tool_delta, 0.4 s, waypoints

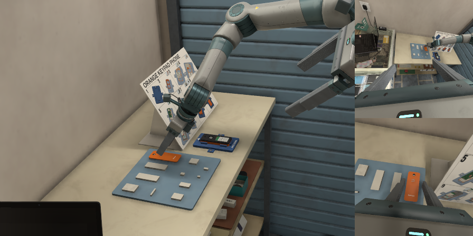R -117 852 1436, -50 84 21, 38 0 92, 59. L 224 397 878, -56 66 50, 36 -34 87, 128. Base. Camera 1757, -4 46 89, 100 8 0

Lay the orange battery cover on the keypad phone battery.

R490498524 L500500500500500500500 B500500500
